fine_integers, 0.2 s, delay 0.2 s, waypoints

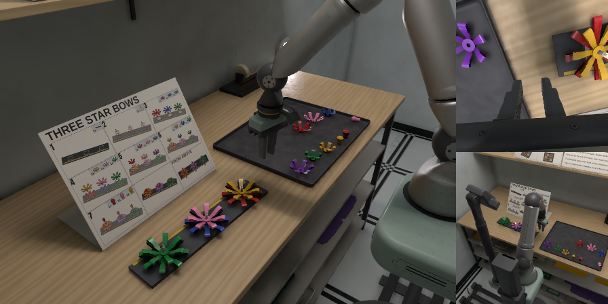R 477 84 898, 1 0 -100, 21 98 0, 24. Camera 50 863 1455, 49 -68 -53, -81 -59 0
47724,8412,89814,3373,31176,9,2444

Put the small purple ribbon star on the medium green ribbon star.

44989,255,88814,4859,31019,-39,2444
